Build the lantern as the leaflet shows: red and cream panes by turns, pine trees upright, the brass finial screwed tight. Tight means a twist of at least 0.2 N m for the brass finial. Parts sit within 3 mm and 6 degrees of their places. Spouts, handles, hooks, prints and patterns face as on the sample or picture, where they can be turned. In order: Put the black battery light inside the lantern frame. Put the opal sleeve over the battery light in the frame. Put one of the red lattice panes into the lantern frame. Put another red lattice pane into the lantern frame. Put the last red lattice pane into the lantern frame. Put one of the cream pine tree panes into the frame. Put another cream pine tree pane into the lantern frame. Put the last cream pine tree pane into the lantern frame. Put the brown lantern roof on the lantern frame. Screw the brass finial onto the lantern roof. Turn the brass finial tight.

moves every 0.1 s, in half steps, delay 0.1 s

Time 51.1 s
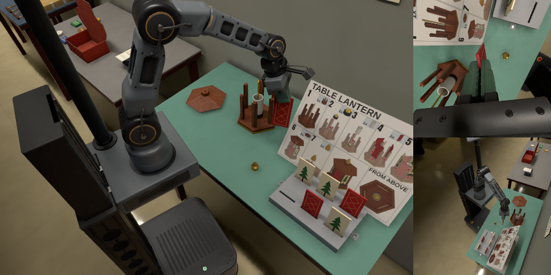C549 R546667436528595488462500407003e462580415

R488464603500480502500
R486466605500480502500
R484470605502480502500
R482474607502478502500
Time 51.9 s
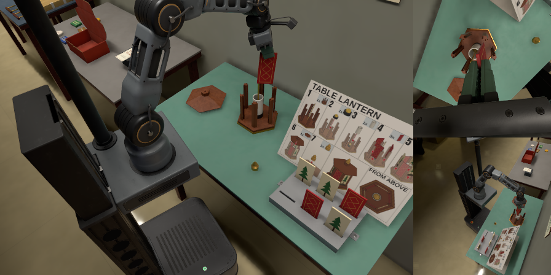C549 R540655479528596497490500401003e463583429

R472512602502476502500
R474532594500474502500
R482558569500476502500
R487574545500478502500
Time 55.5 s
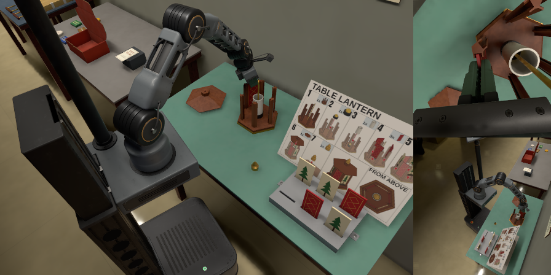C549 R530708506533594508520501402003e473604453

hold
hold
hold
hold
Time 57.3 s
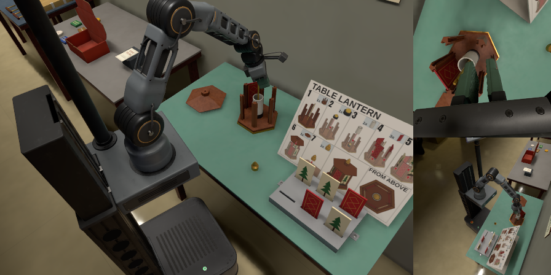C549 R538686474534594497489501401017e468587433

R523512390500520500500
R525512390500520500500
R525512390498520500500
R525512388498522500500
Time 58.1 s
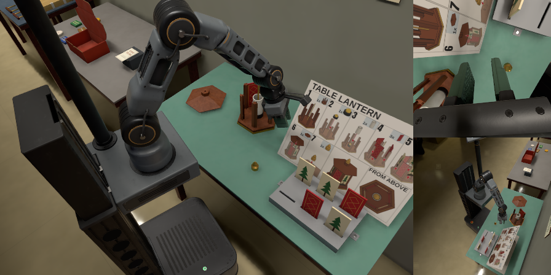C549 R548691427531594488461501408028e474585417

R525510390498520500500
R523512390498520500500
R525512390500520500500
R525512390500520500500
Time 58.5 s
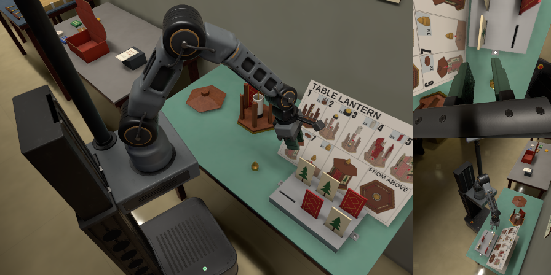C549 R554693404529594482447500415028e478587408

R525510390498520498500
R525514392498520500500
R522524400498522500500
R519534413498522500500
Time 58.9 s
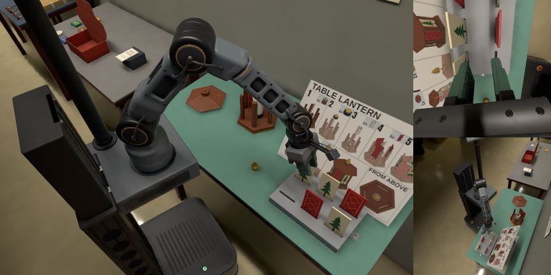C549 R559696381526594479436500424028e484592399

R513538445500516500500
R507536476500510498500
R504524494
hold
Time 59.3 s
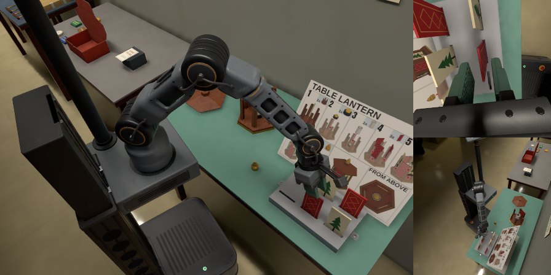C549 R562704368523594476427500432028e490598393

hold
hold
hold
R500518504500500502490
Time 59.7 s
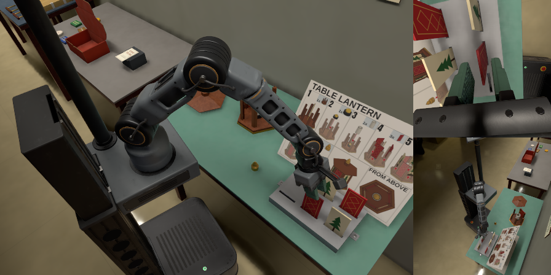C549 R562705368523594475426500432028e490599393

R502536506
R502542504
R500534502
R498520500
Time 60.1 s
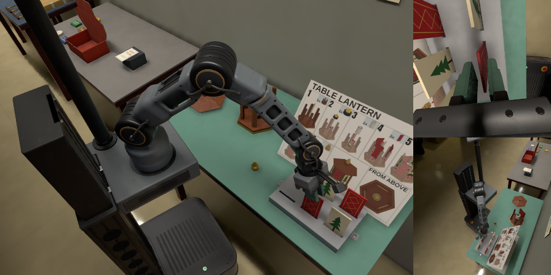C549 R562712368522594475426500432018e493602393

hold
hold
R500500500500500500482
hold
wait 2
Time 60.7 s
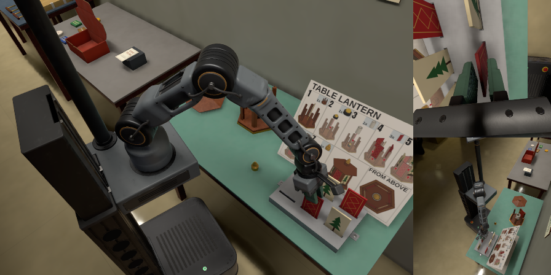C549 R562713368523594475426500432018e494604393

hold
hold
hold
hold
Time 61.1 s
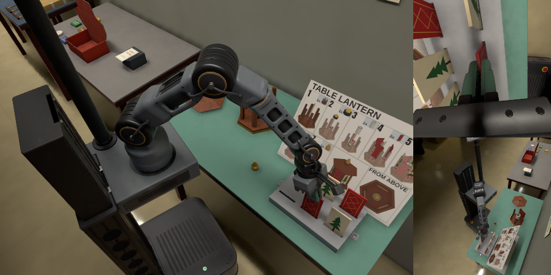C549 R562713368522594475426499433003e494604393

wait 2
R500478500
R500456502
R497436510
R491428525
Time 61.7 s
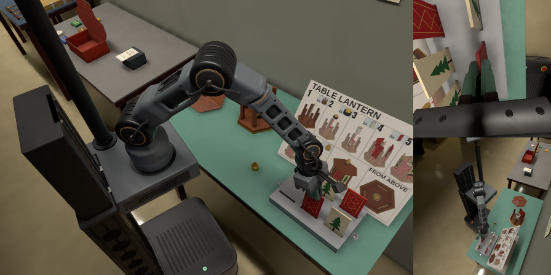C549 R562709368522594475426499433003e492601393

R481432551
R473442580502502502500
R466456596
R466466600502500502500
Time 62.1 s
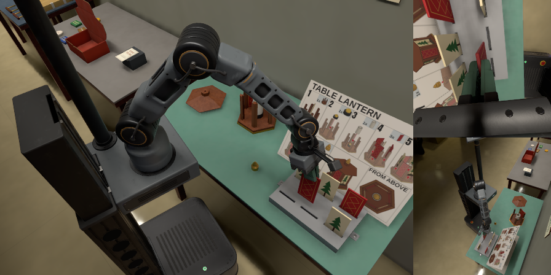C549 R558695379522594475426500433003e484592399

R464470600502500502500
R464470602
R464470602502500502500
R462470602
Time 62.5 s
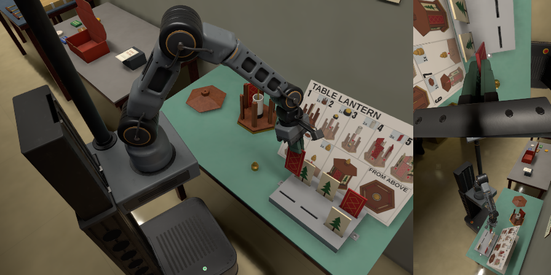C549 R551688400521595476426500433003e475586408

R462470602502500502500
R464468604502500502500
R464468604
R464470602504502502500
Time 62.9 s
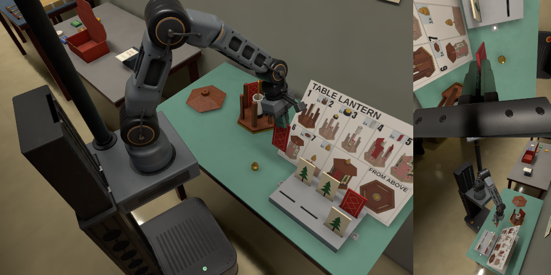C549 R544682419521595477426500433003e468582415

R464470602
R464470604502500504500
R466468604502500504500
R466468604
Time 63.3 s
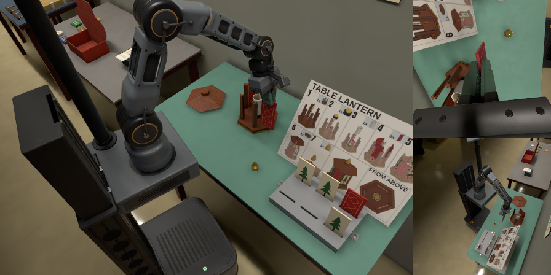C549 R536676440519596478425500434003e462581421

R466470602
R464474602502500502500
R466486596504500502500
R471500582
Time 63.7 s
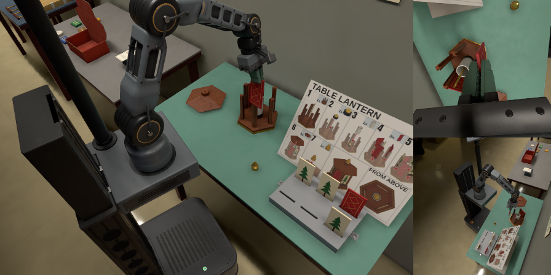C549 R527668465518596480425500433003e460581427

R481516555502502502500
R492528529
R499520510
hold
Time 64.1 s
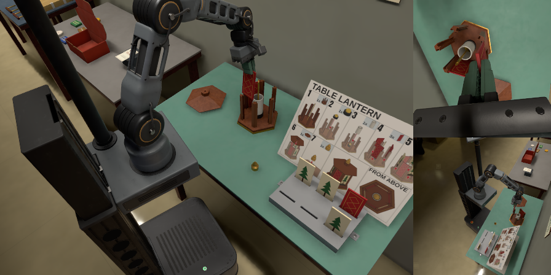C549 R523671478517597481425500434003e461584433

hold
hold
R500506500502498500500
R500510500
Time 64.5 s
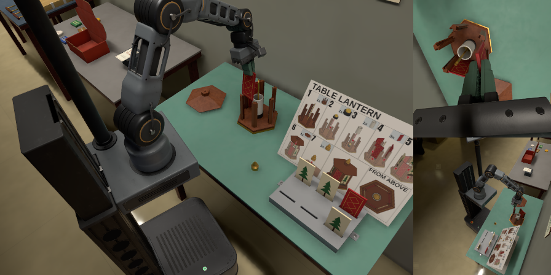C549 R523672478517597481425500434003e461584434

R502510498
R504508498
R504506496
R502506496
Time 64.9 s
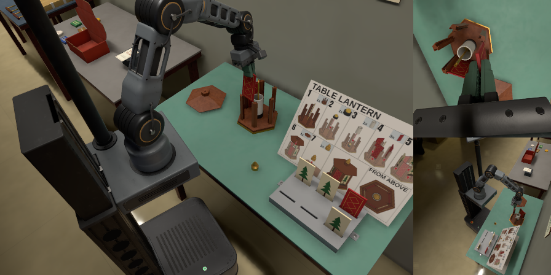C549 R523674478517597482425501434003e462585434

R500508500498500498500
R498510502
hold
R500502500498500498500
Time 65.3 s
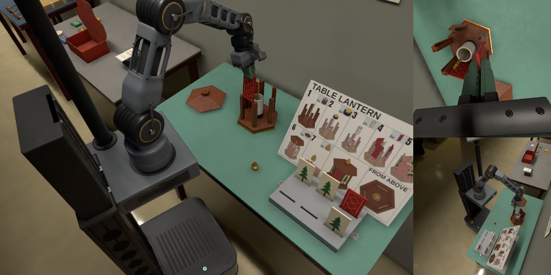C549 R523675478517597481425500433003e462585435

hold
hold
hold
hold
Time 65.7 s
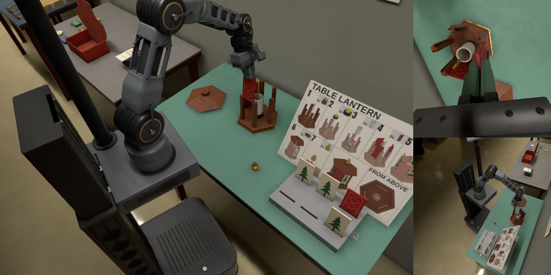C549 R523676478518596481425500434003e462585435

R496512504496500494500
R491526511491500491500
R493548510492500493500
R496566506494500496500
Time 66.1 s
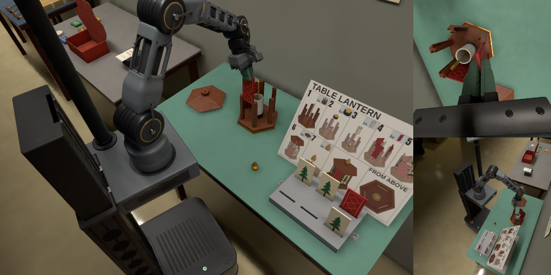C549 R522679479522595477425501433003e463586437

R498574502
R498574500
R500574500
R500572500
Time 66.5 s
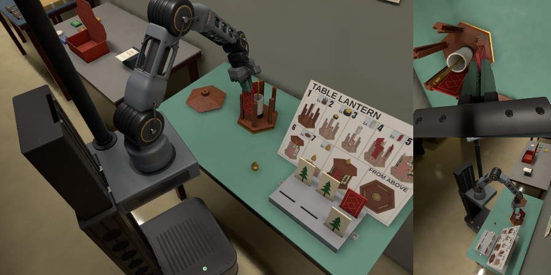C549 R521695480523594475425500434003e467592443

R500560500
R498546500
R500528500
R500518500502500500512
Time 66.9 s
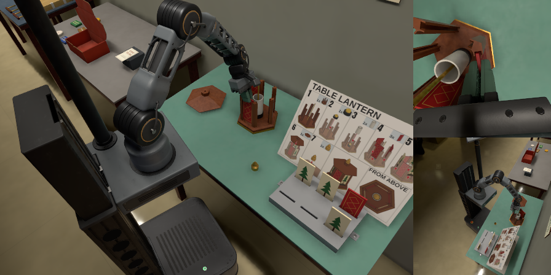C549 R521707480523594475425500434003e471598448

hold
hold
hold
hold
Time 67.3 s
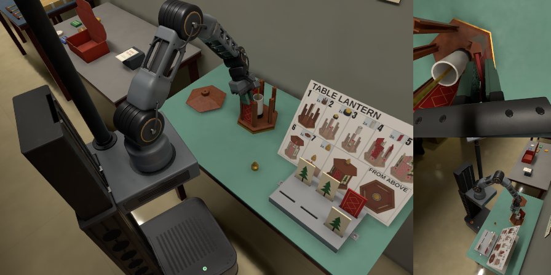C549 R521709480523594476425501434015e472599449

hold
hold
hold
R500480500
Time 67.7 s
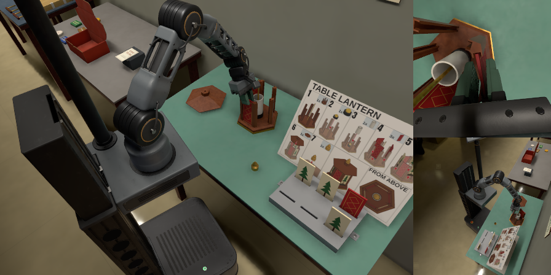C549 R521709480523594476425501434015e472599449

R502460498
R505444490
R515442477
R531456452
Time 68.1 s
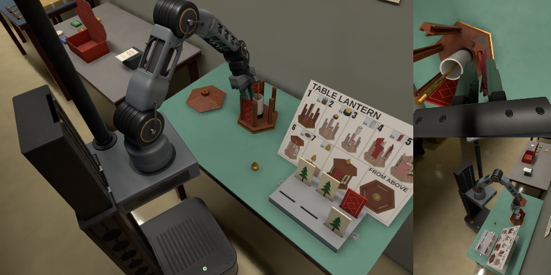C549 R522700478523594476425501434015e470595446

R548476427498498500500
R557496412
R559504408500500500513
R558508406
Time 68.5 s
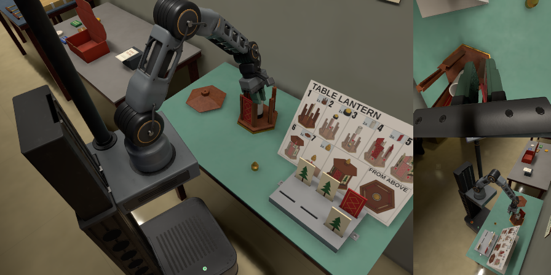C549 R532696463523594475426500433015e471591437

R560508404
R560510406498500500500
R559508408
R558508406
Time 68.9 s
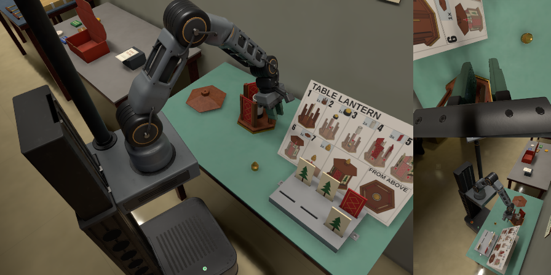C549 R543697445522594476426500433022e478591429

R559508408
R561508408
R561510408
R561508408
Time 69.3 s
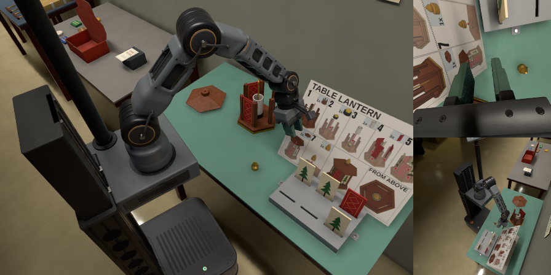C549 R556699426522594475426500433028e485594420

R558508406498498500500
R558508406
R559508408
R561508408
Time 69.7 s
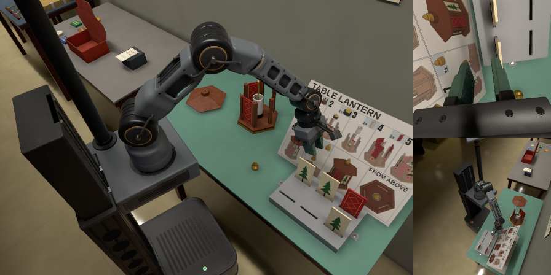C549 R570701403522594475426500433028e492600411

R561508408
R561508408
R561508408
R557508412
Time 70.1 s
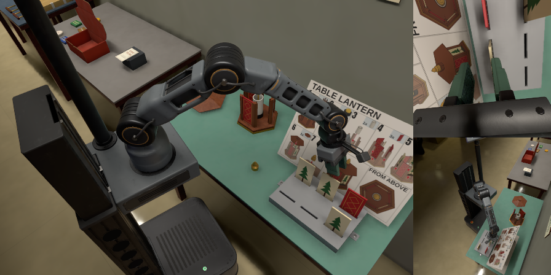C549 R582703386522594475426500433028e499609402

R551508419
R540506437
R528504460
R513500483
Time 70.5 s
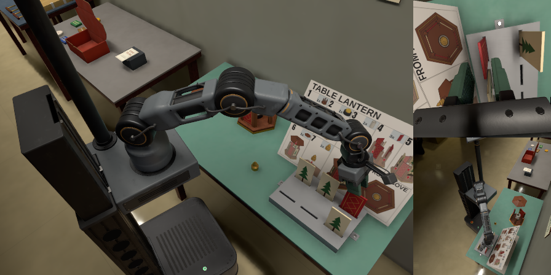C549 R592705369522594475426500433028e505622394

hold
hold
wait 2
R500500500
R500510500500500500490
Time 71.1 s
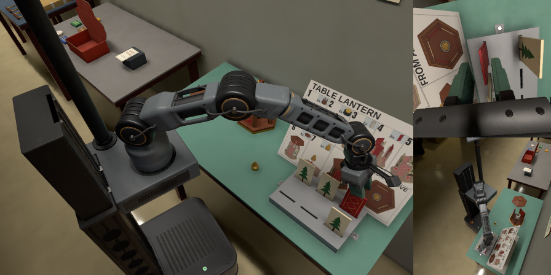C549 R594705367523594475426500432028e506624393

R498528500
R498540502500500498500
R498540502
R498530500
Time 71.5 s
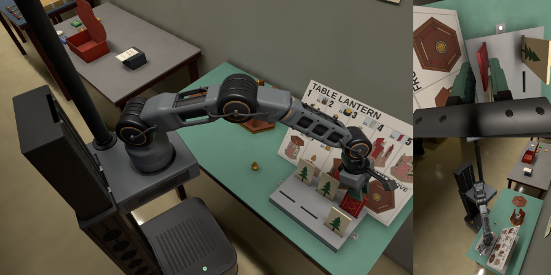C549 R594711367523594475426500433020e507626393

hold
R500502500
R500500500500500500482
hold
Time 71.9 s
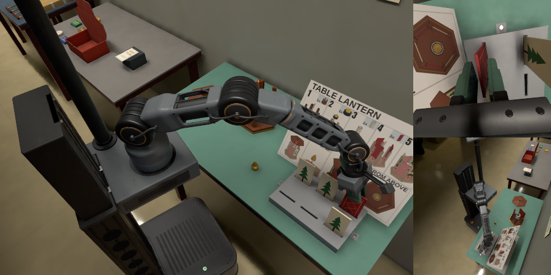C549 R593713367524594475426500433014e507628392

R500500500
hold
hold
hold
R500480502
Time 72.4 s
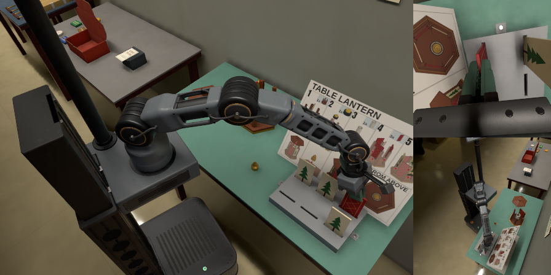C549 R593713367523594474426500433003e507628392

R500458502
R498430506500506500500
R495416516502512500500
R490410539502518500500
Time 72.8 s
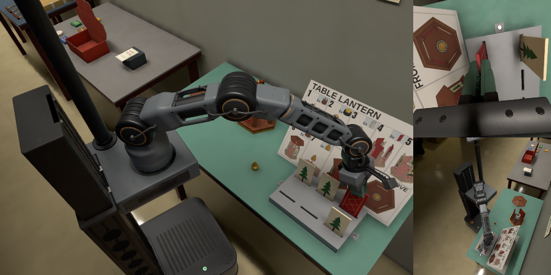C549 R593706367523594474425500434003e506623393

R484416561502520502500
R481422575502522502500
R481428577500522502500
R479430581500522502500
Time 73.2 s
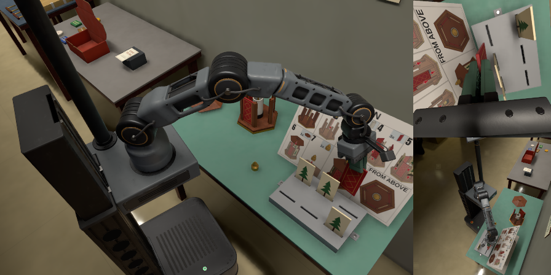C549 R591689377519594473418500443003e501612399

R477432584502522502500
R475436586502522500500
R473440588502522500500
R472444592502522502500
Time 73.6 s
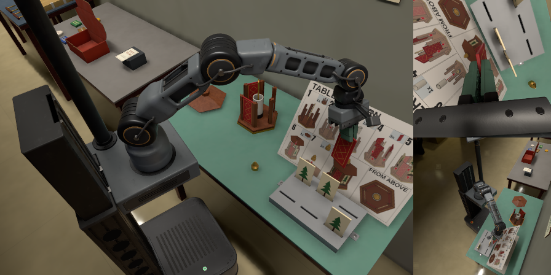C549 R585673396513595471409500459003e496605408

R470448592502522502500
R468454594502522502500
R466460596502522500500
R464466596502522500500
